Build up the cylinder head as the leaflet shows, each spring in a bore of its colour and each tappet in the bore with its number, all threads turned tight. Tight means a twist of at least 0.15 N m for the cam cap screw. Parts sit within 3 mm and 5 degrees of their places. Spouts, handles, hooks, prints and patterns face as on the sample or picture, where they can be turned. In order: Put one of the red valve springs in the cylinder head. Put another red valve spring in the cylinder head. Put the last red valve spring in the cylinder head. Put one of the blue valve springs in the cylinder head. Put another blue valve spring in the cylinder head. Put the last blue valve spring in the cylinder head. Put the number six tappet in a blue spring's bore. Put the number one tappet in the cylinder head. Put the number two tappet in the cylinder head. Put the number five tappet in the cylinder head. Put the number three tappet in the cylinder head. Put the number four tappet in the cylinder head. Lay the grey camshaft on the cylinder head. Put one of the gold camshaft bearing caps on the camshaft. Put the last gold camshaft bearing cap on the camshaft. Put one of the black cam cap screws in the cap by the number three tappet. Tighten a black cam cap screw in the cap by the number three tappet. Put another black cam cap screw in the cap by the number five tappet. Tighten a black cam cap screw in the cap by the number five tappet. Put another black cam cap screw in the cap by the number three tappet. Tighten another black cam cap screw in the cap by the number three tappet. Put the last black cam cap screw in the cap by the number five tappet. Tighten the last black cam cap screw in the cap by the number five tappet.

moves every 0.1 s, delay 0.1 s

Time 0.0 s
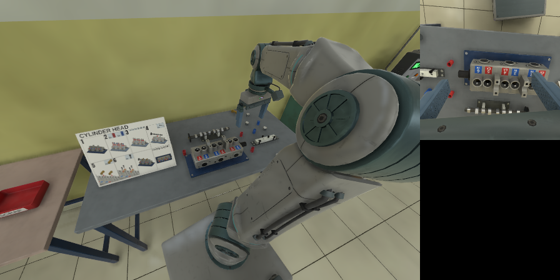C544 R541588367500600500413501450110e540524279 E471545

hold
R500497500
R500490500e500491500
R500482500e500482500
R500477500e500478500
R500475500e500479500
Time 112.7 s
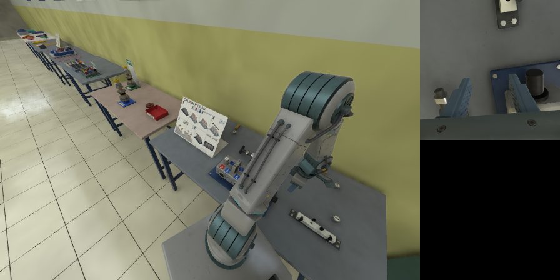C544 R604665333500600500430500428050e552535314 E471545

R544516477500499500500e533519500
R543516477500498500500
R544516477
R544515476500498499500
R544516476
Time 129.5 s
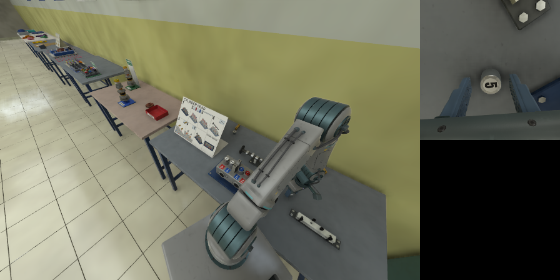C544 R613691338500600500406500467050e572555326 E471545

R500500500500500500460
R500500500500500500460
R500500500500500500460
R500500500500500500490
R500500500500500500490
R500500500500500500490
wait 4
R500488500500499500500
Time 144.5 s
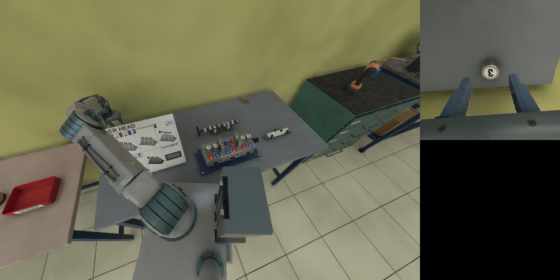C554 R343679407494598518406501465050e393593327 E411554

hold
hold
hold
hold
R501500501
hold
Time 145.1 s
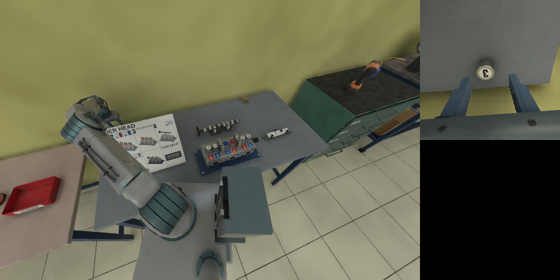C554 R342679407493598519406500466050e393592327 E411554

hold
hold
R502508502
R504517504
R504520504
R501516502
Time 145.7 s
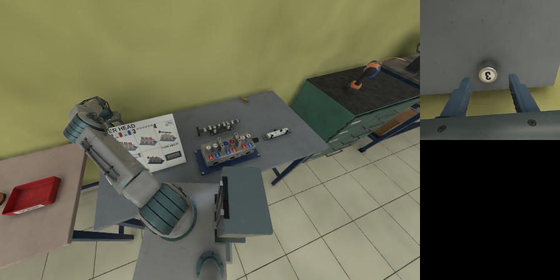C554 R344683408494598519406501466050e394595329 E411554

R500510500
hold
hold
hold
hold
hold
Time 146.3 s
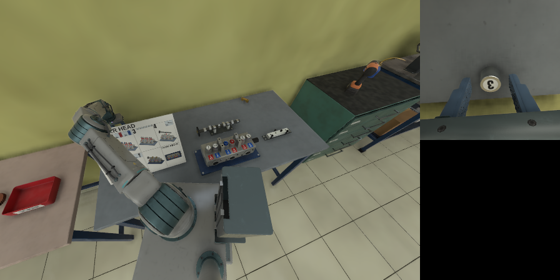C554 R344687409493598519406500466050e394598330 E411554

R500500499
Re497502498
hold
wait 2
R500500500500501500460
R500500500500501500460
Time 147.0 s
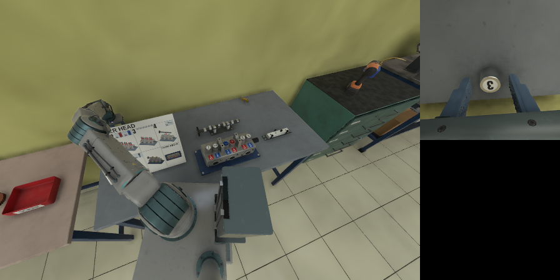C554 R344687408494598519406500466050e393598329 E411554

R500500500500500500462
hold
hold
hold
R502488500500499500500
R506476501500497500500
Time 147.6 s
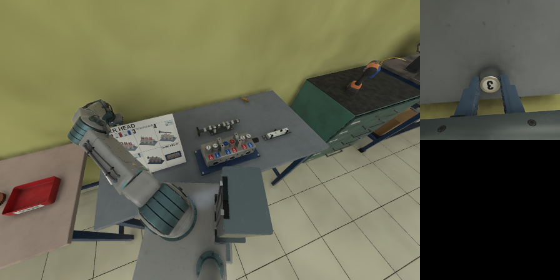C554 R344687408494598519406500466027e393598329 E411554

R521469503500493500500
R537472506500489500500
R547476509500487500500
R551482509500488500500
R552487508499489499500
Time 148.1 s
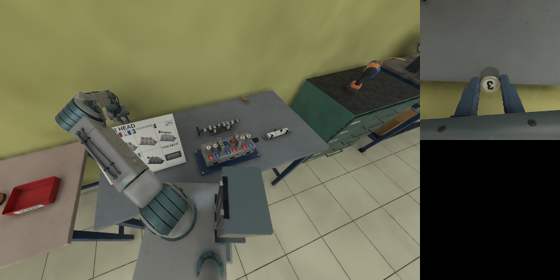C554 R363672412490598518414500449027e402576330 E411554

R553488509499489499500
R553489509500489500500
R553490509500489500500
R553491509500489500500e530482510
R553491508500489500500
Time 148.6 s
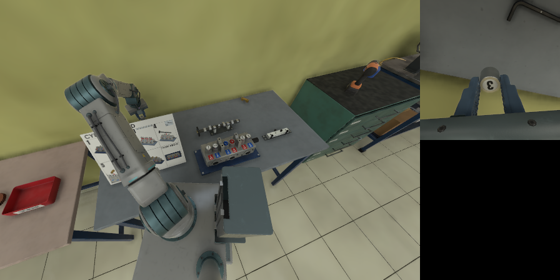C554 R389667417487598515425500434027e416565335 E411554

R553490507500489500500
R554489505500489499500
R554490502499489499500
R553490499499489500500
R553489496500489500500
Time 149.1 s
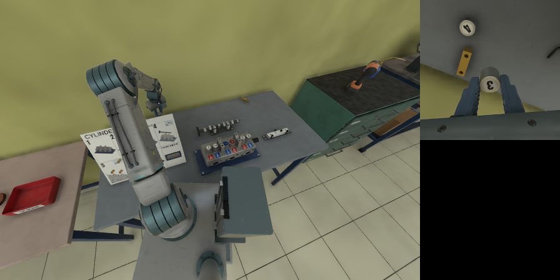C554 R420662420484598512442500418027e437555340 E411554

R553489493500488500500
R552489490500488500500
R552490487500488500500
R551490483499488500500
R550489479499488500500
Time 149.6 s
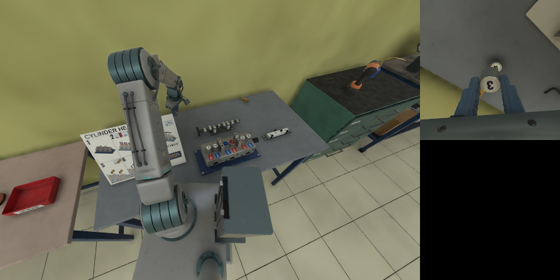C554 R449656414482598508462500408027e456547338 E411554

R548489476500488500500
R547489474500488500500
R546490471500489500500
R544490469499489499500
R542490466499489499500
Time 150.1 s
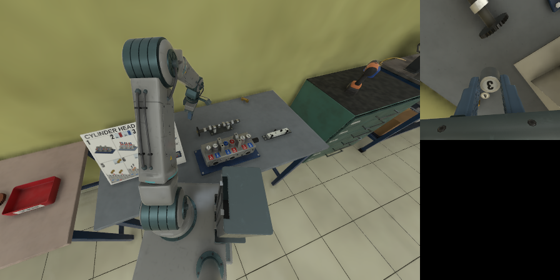C554 R472651401480598504480501402027e468540331 E411554

R541490465500489500500
R541491464500489500500
R540490463499489500500
R540490463499489500500
R540491463500489500500
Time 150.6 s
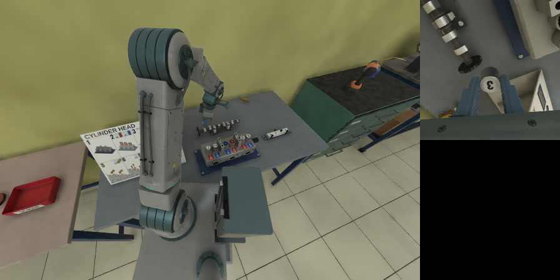C554 R496645380480598500503500400027e480532318 E411554

R540493463500489500500
R540496463500488500500
R540503464499487500500
R537509466499486500500
R526516476500488500500
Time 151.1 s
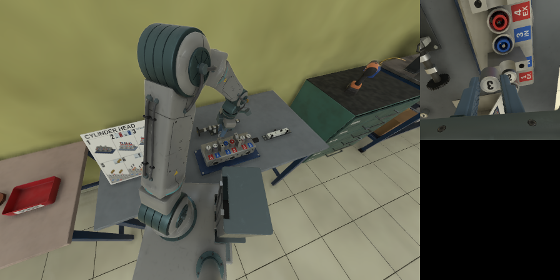C554 R516644363481598495524500403027e486529312 E411554

R514519487500492499500
R505513495500496499500
R501505499
hold
hold
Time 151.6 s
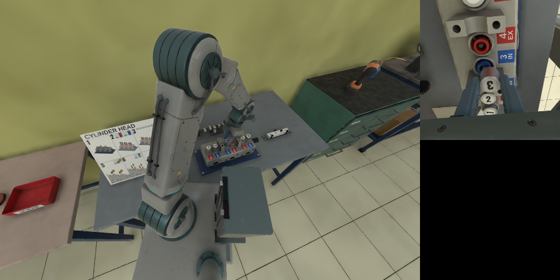C554 R521651358482598493534500406027e491531313 E411554

hold
hold
R500502504
R500504507
R500507507
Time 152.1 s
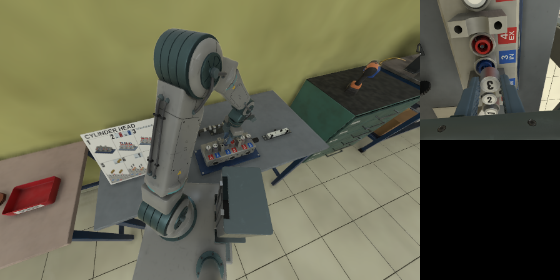C554 R521651359482598494534500406027e491532314 E411554

R500508504
R500508501
R500509500
R500511500
R500511500
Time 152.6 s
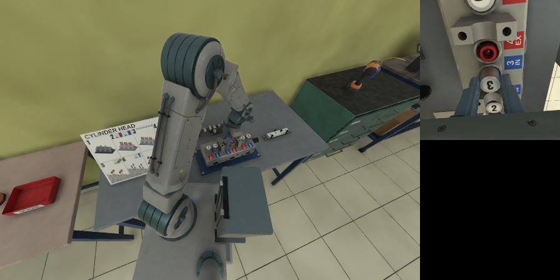C554 R521657360482598493534500406027e493535318 E411554

R500507500
hold
hold
R500500500500500500523
hold
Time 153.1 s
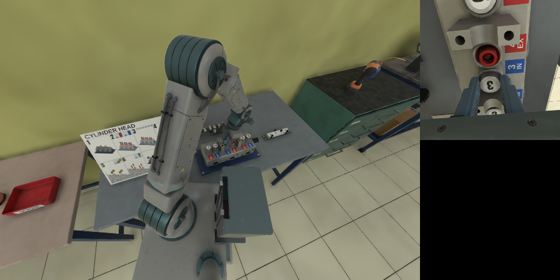C554 R521658360482598494534500406035e494535319 E411554

hold
hold
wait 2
R500488500
R498476503500501499500
R490470514500505498500
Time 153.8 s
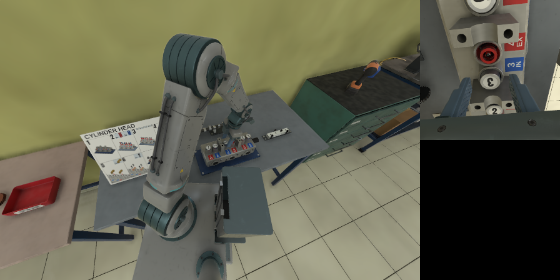C554 R521655360482598494533500406050e493535318 E411554

R481472528501508498500
R475485539501508497500
R471500543501507497500
R469510544500507498500e484513526
R469515543500507498500
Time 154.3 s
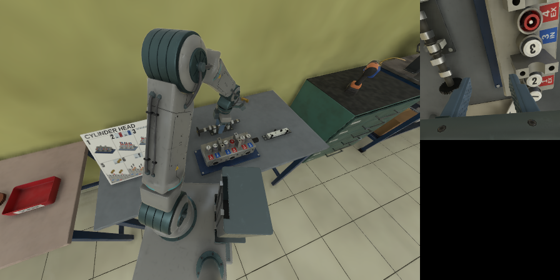C554 R509647378486599497521500402050e484533319 E411554

R468517541501506497500
R466518539501506498500
R463518535501506498500
R461519532501506497500
R458518528500506497500
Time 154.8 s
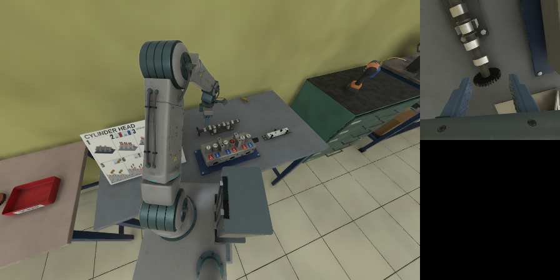C554 R491657398490599499509500400050e475542333 E411554

R456518525500506498500
R454519523501506498500
R453519520501506498500
R452518518500506498500
R452517516500506498500
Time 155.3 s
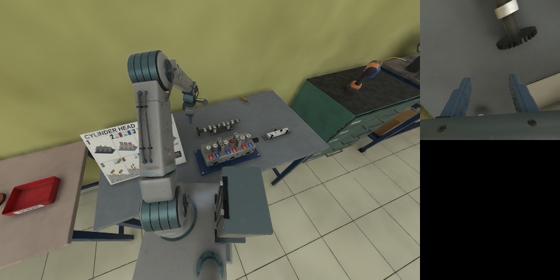C554 R466667411494600500498500400050e461551343 E411554

R451517514500506498500
R451517512500506498500
R450518510500506498500e463522506
R452517509500506498500e464522504
R460514507500504498500e473519502
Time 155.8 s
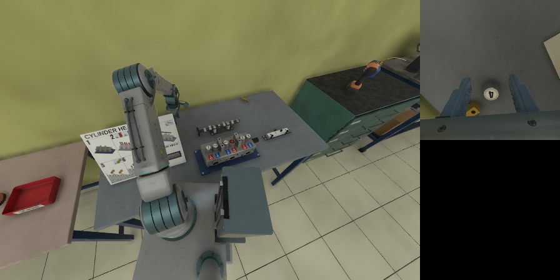C554 R439676417498600500487499401050e443562347 E411554

R472510505500503499500
R486505503
hold
hold
hold
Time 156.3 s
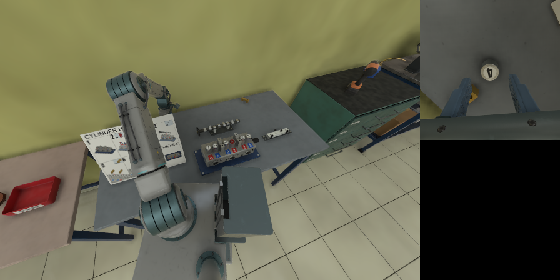C554 R429680419500600500483500402050e435569349 E411554

hold
R501508499
R502517499501500499500
R502520499
R501516500
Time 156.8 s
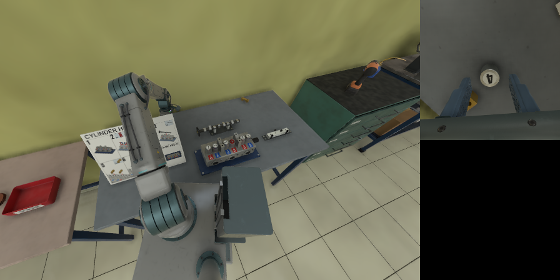C554 R430685419500600500483500401050e435571349 E411554

R501510500
hold
hold
hold
R500500500500500500460
R500500500500500500460
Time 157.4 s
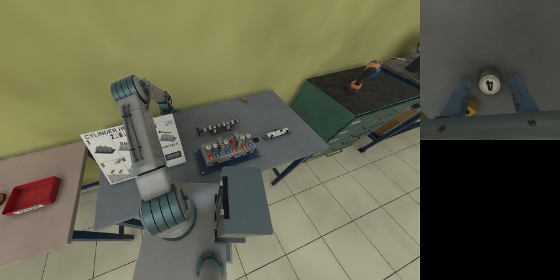C554 R430688419500600500483501401050e434573351 E411554

R500500499500500500460
R500499499500500500490
R500499500500500500490
R500500500500500500490
R500500500
hold
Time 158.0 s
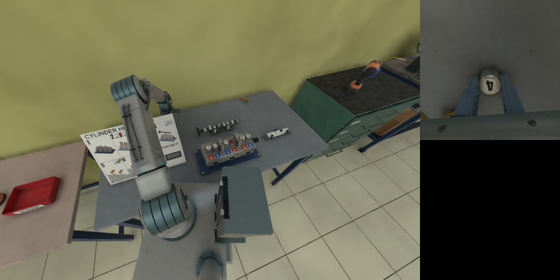C554 R430688419500600500483500402027e434573351 E411554

hold
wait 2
R502488499
R506475499500499500500
R521468497500497500500
R537470494500496500500
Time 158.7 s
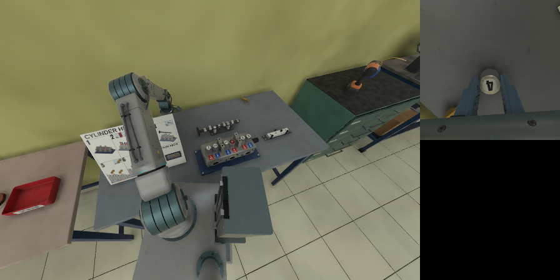C554 R431683419500600501483501401027e435570349 E411554

R548474493500496500500
R551479492500496500500
R552483492499496500500
R553485492499496500500
R554486491500496500500
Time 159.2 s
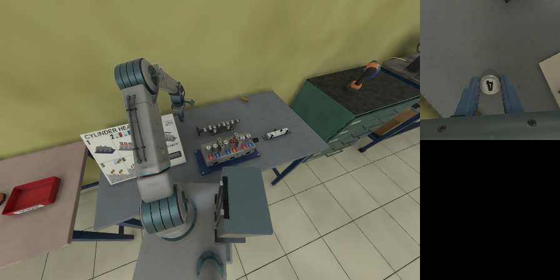C554 R455670415500600501491501400027e450557346 E411554

R552486487500497500500e524486493
R551486484500497499500
R549486480500496499500
R548486476500496500500
R547485473500496500500
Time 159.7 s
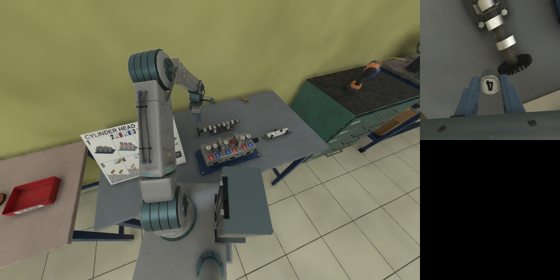C554 R486662407501600501499501400027e467547339 E411554

R544486469499496500500
R541486466499496500500
R538486462500496500500
R536486460500496500500
R535487459499497500500
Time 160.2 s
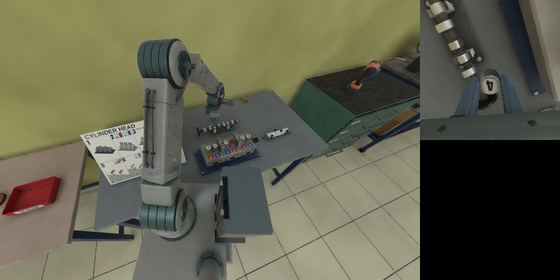C554 R507655391500600501505501400027e476540330 E411554

R535488458499497500500
R534491458500496500500
R533493459500496500500
R526500468500497499500
R517505479499497499500
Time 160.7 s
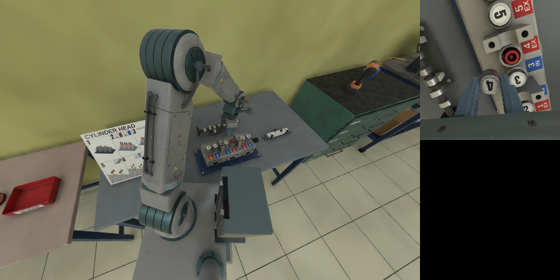C554 R525650369500600501512501401027e484532318 E411554

R508505489499498500500
hold
hold
hold
hold
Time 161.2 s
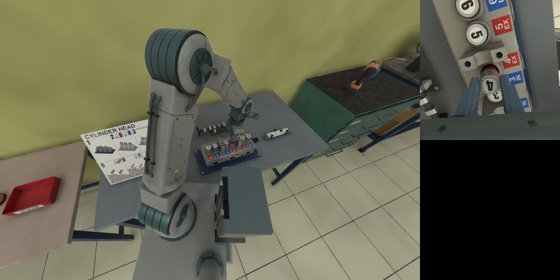C554 R530651363500600500515500401027e487532316 E411554

hold
R500504500
R500507499
R500509499
R500508500
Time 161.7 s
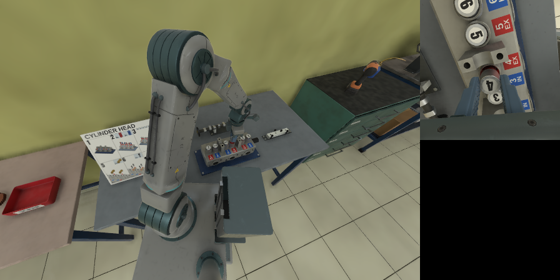C554 R530653363500600500515500401027e487532317 E411554

R500509500
R500509501
R500510500
R500509500
R499506500
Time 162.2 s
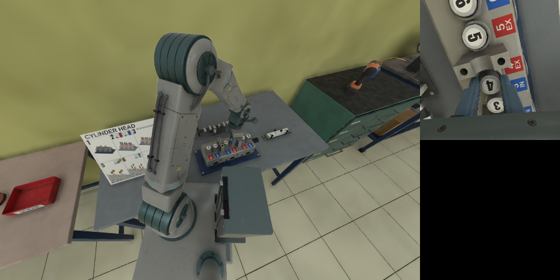C554 R530658363500600500515500401027e489534319 E411554

hold
hold
R500500500
R500500500500500500523
hold
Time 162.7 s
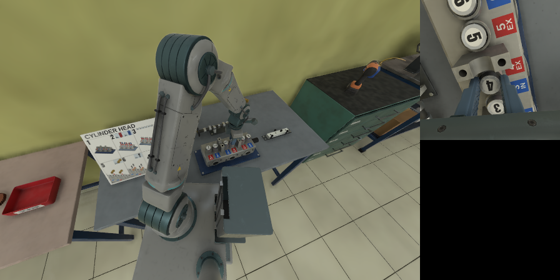C554 R530659363500600500515500401029e490535320 E411554

hold
hold
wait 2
R500490500500500500504
R499480504500499500500
R494478518500497500500
